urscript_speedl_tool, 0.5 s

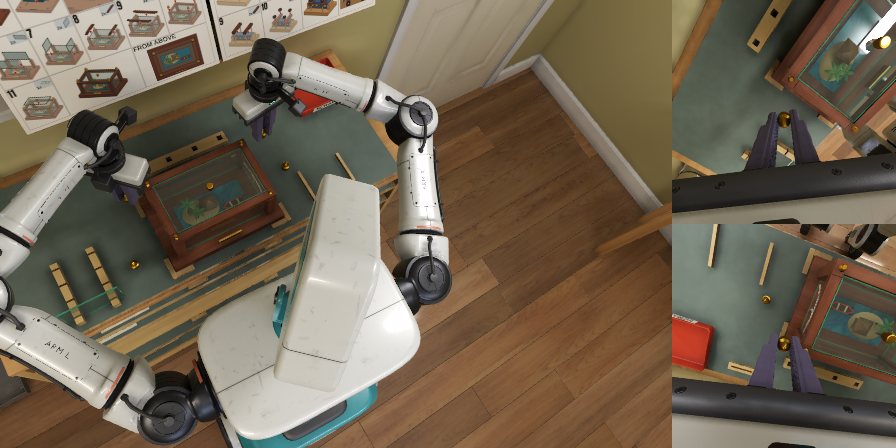R 6 1043 615, 0 100 0, -74 0 -67, 19. L -266 1043 435, 0 100 1, 97 0 -22, 19. Base. Camera 1237, 16 92 35, 99 -17 0

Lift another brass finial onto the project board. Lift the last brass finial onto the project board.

speedl(in_tool([0.090, -0.176, 0.037, 0.00, 0.00, 0.39]), a=5) # right
rq_move(255) # right
speedl(in_tool([-0.100, -0.036, 0.167, 0.00, 0.00, 0.00]), a=5) # left
rq_move(254) # left
set_base([0.000, 0.000, 0.000])
